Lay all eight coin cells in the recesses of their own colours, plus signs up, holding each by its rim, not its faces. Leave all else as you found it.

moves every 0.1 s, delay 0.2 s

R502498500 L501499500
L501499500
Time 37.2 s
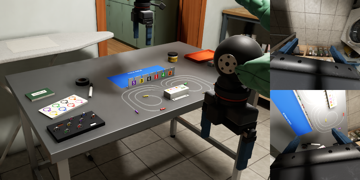C527 R507581533500600500541500409110e600511619 L549599370500600500541500409110e646561291

R501498501
R500498502500501501500
R500498504499502501500
R500498505499503501500
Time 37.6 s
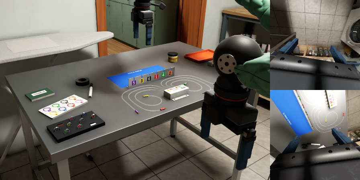C527 R507581533500600500541500409110e600511619 L549599370500600500541500409110e646561291

R499498507499504501500
R498497509499505501500
R497498511498506501500
R496498512498507502500
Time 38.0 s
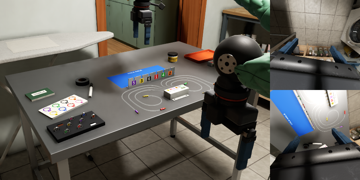C527 R506581535499600498537499407110e602513620 L549599370500600500541500409110e646561291

R496499513498507502500
R496499514497508502500
R495500516497509502500
R495500516497510502500
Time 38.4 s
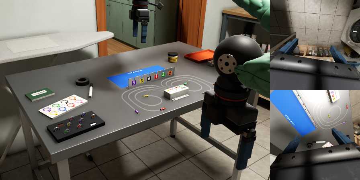C527 R504582541496600496528497404110e604517624 L549599370500600500541500409110e646561291

R495500517497510502500
R494501518496511502500
R493503518496511501500
R493504518495512501500
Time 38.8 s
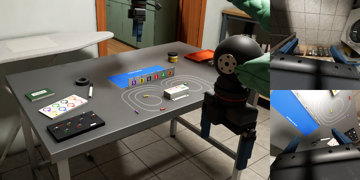C527 R501582547493599491514492401110e607523628 L549599370500600500541500409110e646561291

R493505518495512501500
R493506518495512502500
R492507517495513501500e499521506
R492508515495513501500e497523505
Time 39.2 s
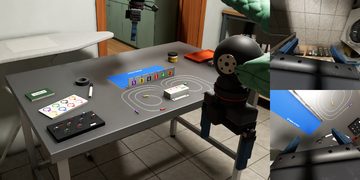C527 R497585555490598485497485401110e609531633 L549599371500600500541500409110e646561291

R491510514494513501500e497525505
R491512513494513501500e496526504
R491513511494514500500e494529503
R490513508494514500500e491535502
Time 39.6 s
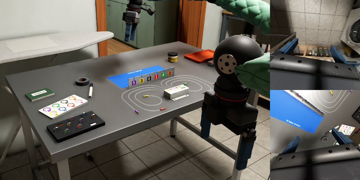C527 R493589561485597479479477405110e611541636 L549599371500600500541500409110e646561291

R489514506493513500500e489540501
R488515503493513499500e489541500
R487516500493513499500e485547498
R486517496493513499500e482551497
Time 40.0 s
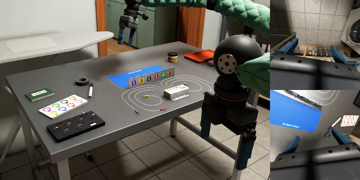C527 R487596564481595474461468414110e610551638 L549599371500600500541500409110e646561291

R485516491493512499500
R484516489493512498500
R483515486493512498500e477546488
R482513482493511498500e477541486
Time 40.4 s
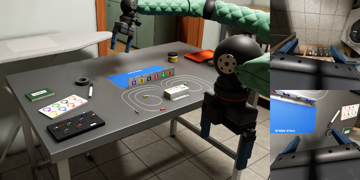C527 R481603562478592468445461426110e607564637 L549599371500600500541500409110e646561291

R481511478493511498500e475539483
R481510475493511498500e474537481
R481509472494510498500e473533479
R480507469494509498500e470529476
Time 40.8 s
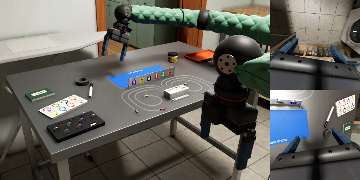C527 R472609555476589462432456441110e599577633 L549599370500600500541500409110e646561291

R480506466494508498500e470525475
R481506464495508498500e469523473
R482505461496506498500e467521470
R484505459497504497500e468519469
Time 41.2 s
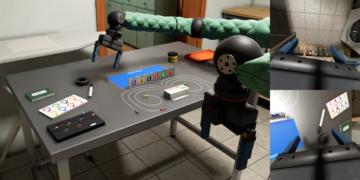C527 R463613542474587458424454453110e589587625 L548599370500600500541500409110e646561291

R485504459498502497500e467515467
R487505459500500497500e468510467
R489505458502498497500e467507465
R491505459503497497500e468503465
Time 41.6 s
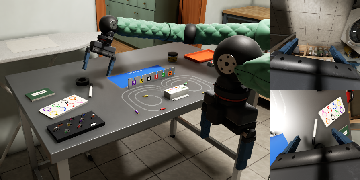C527 R456616525476586456420457459110e578593615 L548599370500600500541500409110e646561291

R493505459504495497500e469501464
R494504461505494497500e470499463
R495502461506494498500e471497463
R497500463507494498500e472495463
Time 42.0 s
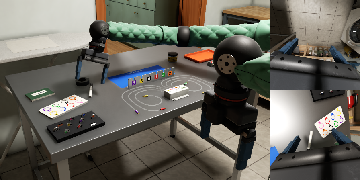C527 R452619508483589459420463452110e566593603 L549599370500600500541500409110e646561291

R497498465507493499500e473492463
R497495466507493499500e475491463
R498493468507493499500e476489463
R499492470507494499500e478488464
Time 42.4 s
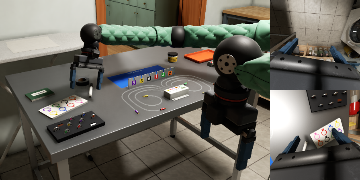C527 R450620493489593466424470442110e556590590 L548599370500600500541500409110e646561291

R498490471507494500500e479486464
R498488474507495500500e481483466
R498487476508495500500e482484465
R498486478508496501500e484483467
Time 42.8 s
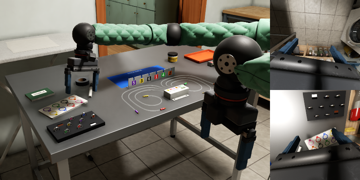C527 R448617481493597475430477433110e548584579 L549599370500600500541500409110e646561291

R499487480507497501500e486486469
R499487481506498500500e487485469
R499488482506498500500e487486468
R498490483506499500500e488484469
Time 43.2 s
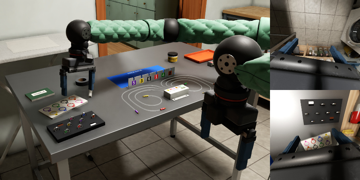C527 R447613473493599485433484427110e543576569 L549599370500600500541500409110e646561291

R499491485506501499500e489486468
R498492487505503499500e490486470 Le495502503
R498495488504505499500e491488471
R498499490503506498500e492490472 L502499500
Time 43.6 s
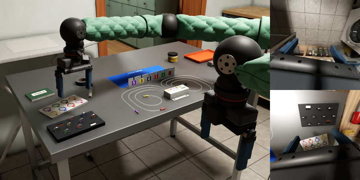C527 R446610466495600493433492426110e540569560 L548599370500600500541500409110e646561291

R498500490503507498500e492492471
R497502493502507498500e493495474
R498502494501507498500e495496478
R499503496501507498500e495498479
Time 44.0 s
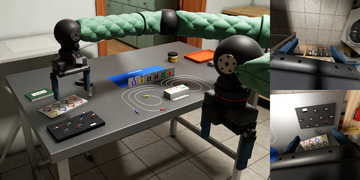C527 R444610462497600498427497432110e538563552 L549599370500600500541500409110e646561291

R499502497501506499500e496498481
R499500498501505499500
R500498498
hold
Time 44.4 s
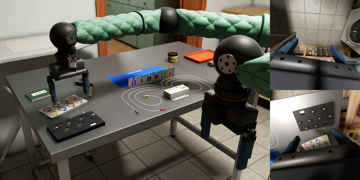C527 R443612461500600499421500439110e537560548 L549599370500600500541500409110e646560291

hold
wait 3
R503497499
hold
hold
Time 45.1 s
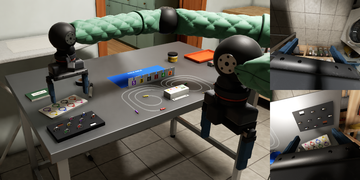C527 R443612460500600500420500440110e536560547 L549599370500600500541500409110e646560291

hold
R502509498500500500460
R502521495500500500460
R502532494500500500460
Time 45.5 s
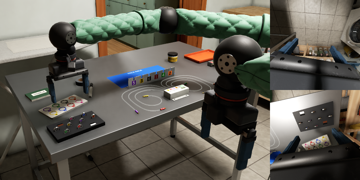C527 R443612460500600500420500440110e536560547 L549599370500600500541500409110e646560291

R502533495500500501460e495517485
R502530497500500501460e497514488
R502519498500500500471
R502508499500500500500
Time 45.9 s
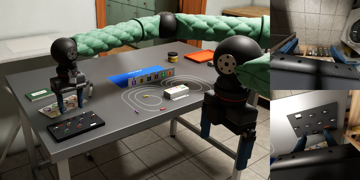C527 R443625458500600500420500440049e536565546 L548599370500600500541500409110e646561291

R502502500
hold
hold
R501506500
R501512499
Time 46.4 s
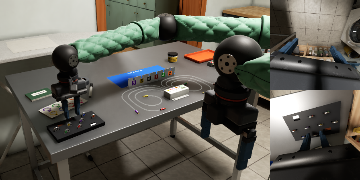C527 R443629458500600500420500440031e536567546 L549599370500600500541500409110e646560291

R502512499
R501505499
R501501500
R502499500
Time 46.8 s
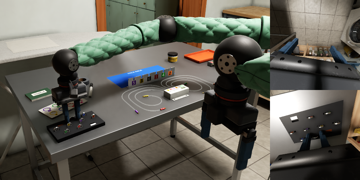C527 R443633458500600500420500440031e536569546 L549599370500600500541500409110e646560291

R502498500500500500486
hold
hold
hold
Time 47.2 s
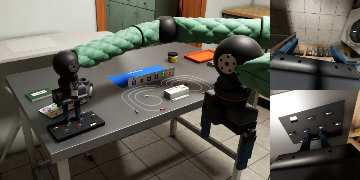C527 R444634458500600500420500440031e536570546 L549599370500600500541500409110e646560291

hold
R501493500500500500497
R501487501499500499497
R502479504494500495497
R502476510487500491497
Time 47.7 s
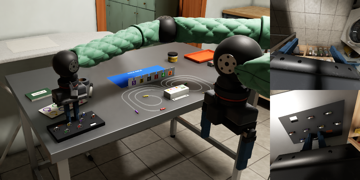C527 R443634458500600500420500440019e536570546 L549599370500600500541500409110e646560291

R501476521484500488500
R500480530483500487500e503508510
R500484536483500488500
R500488538483500488500
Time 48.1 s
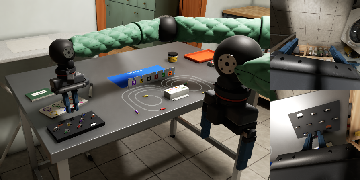C527 R444625462511598485420500440019e537570551 L549599370500600500541500409110e646560291

R501494538483500487500
R501499539483500487500
R501504538484500487500
R501508537484500487500
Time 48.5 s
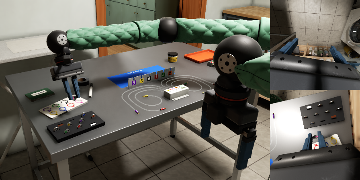C527 R443621477528588463420500440019e540574560 L549599370500600500541500409110e646561291

R501514530484500487500
R501517525483500487500
R502518515483500487500e490522462
R503515508485500488500e490520456
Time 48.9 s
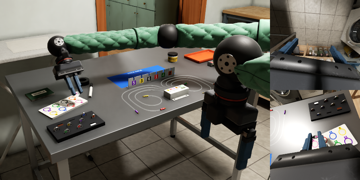C527 R443625492542571444420500440019e541583563 L549599371500600500541500409110e646561291

R503507501490500493500
R504502500 L502499499
R503497500
hold
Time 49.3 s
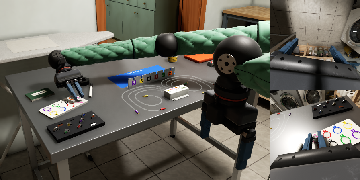C527 R442632497552550431420500440019e540591555 L548599370500600500541500409110e646560291

L501499500
hold
L501499500
hold
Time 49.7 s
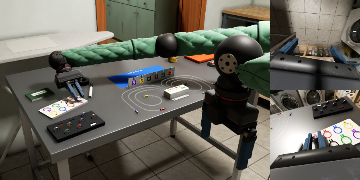C527 R443631497552550431420500440019e540591555 L549599370500600500541500409110e646560291

R502497499
hold
hold
hold
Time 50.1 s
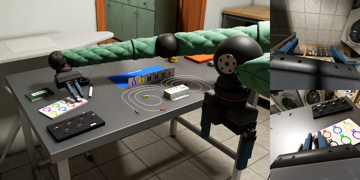C527 R442631497552550431420500440019e540591555 L549599370500600500541500409110e646561291

R503500500
R502503501
R502504501
R503503500500500500511
hold
